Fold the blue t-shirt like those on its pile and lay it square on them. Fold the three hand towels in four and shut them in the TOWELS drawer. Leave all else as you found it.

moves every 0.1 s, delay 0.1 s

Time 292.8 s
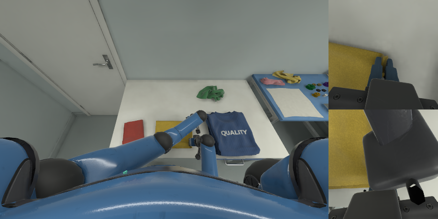C557 R547703304484596523599516504006e551647211 L547704345488596527599512503010e496624282 E500557

R497490500500501498497 L496489500500501497500
R497489500500500498500 L496488500499501497497
R496488500500500498500 L495487500499501498497
R495487500500501498500 L494486500499500497497
R493486500500501498500 L493486500499500497497
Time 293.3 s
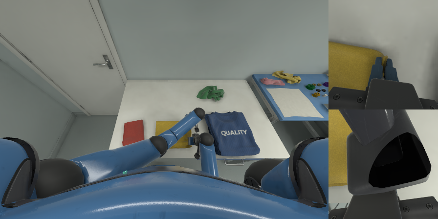C557 R545697304487597523599512503006e553647211 L545697346492596526600508501009e490630279 E500557

R492484500500500498500 L492485500499501497497
R490484500500500497500 L490484500500501496497
R488484501500501497500 L487484500499501495497
R484482501500501498500 L483483500499501496497
R480481500499501498500 L480482501499501496497
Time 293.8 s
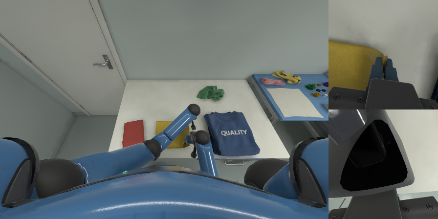C557 R539688304492597523600508502006e557647213 L539688346500597524600500500009e483636276 E500557

R476483500499500498500 L476484500499501495497
R474485501499500498500 L473486500498502495497
R472489500499501498500 L471490501498502495497
R470492500499501498500 L470494501499501494497
R468495500498500497500 L468497500499501494497
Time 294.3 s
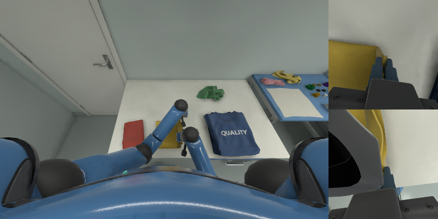C557 R526680304496597522600504500006e562650223 L525681346510597522599490497009e472642272 E500557

R467497500498500497500 L467497500499501495497
R468498501498501498500 L468498501498501495497
R469499501498501498500 L469499501498501495497
R469502500498500498500 L470502501499501495497
R471505500498500498500 L471506500499501494497
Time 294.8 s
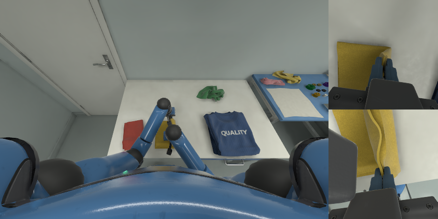C557 R508679304501598519600499500006e557652237 L508680346521596519598480496009e460647267 E500557

R473509500498500498500 L473510500499501494497
R475512500498501498500 L475512500499501495497
R479514500498501498500 L479514500499501496497
R483514500499500498500 L483514500499501496497
R488513500499500498500 L487514500499501496497
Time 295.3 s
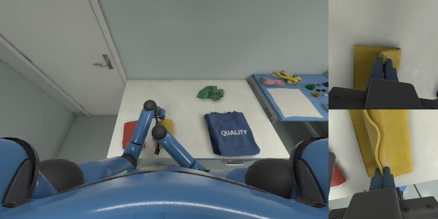C557 R494686304505599515600495499005e549652245 L494686346531594517595470494009e453649262 E500557

R490513500498500498500 L490512500499501496497
R492513500498500498500 L492513500499501496497
R493512500498500498500 L493513500499500496497
R495512500 L494512500500500497497
R496511500499500499500 L495511500500501497497
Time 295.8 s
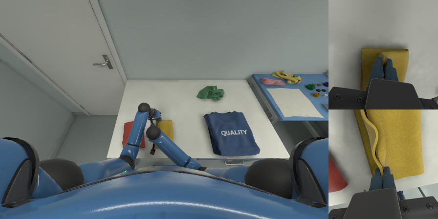C557 R489693304509599512600491499005e545651248 L489693346538591515593463494009e450650260 E500557

R497510499499501499500 L497510500500501497497
R497509499499501499500 L497509500499500498497
R498509500499500499500 L498509500499500498497
R498508500499500499500 L498508500500500498497
L499504500500500499497
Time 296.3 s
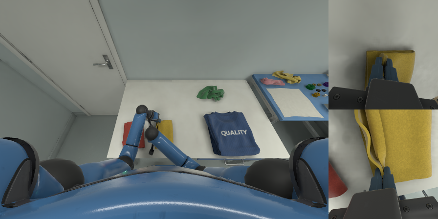C557 R488698304510599510599490499005e544651249 L488699346542590514591458493009e449650259 E500557

R500501500500500499500
hold
hold
L500500500
hold
R500500500500500500516 L500500500500500500515
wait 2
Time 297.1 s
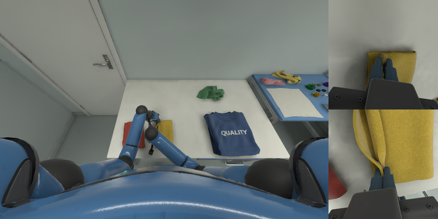C557 R487699304510599510599490499005e543651249 L487699346542590514591458493009e448650259 E500557

hold
hold
hold
hold
hold
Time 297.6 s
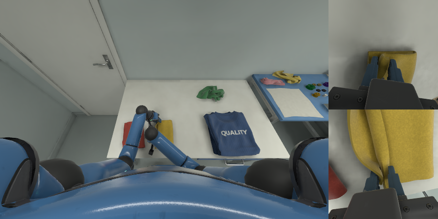C557 R487699304511599510599489499021e543651249 L487699346542590514591458493024e448650259 E500557

R498500500 L498500500
R495500500 L494500499
R491499500500500501500 L490499499
R488499500500500502500 L488498500
R485498500500500503500 L486498500500500501500
R483498500500500504500 L483499500500500502500
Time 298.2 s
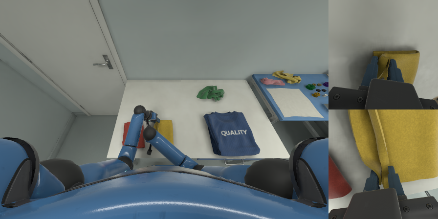C557 R484699304509599510600491499022e541651250 L484699346542589514591458493024e448650258 E500557

R484495500501499504500 L481497500500500502500
R487491500502499504500 L481495500500499503500
R492485500503500504500 L483491500500499505500
R496478500504500503500 L486484500501499507500
R501475499504499503500 L488479500501499507500
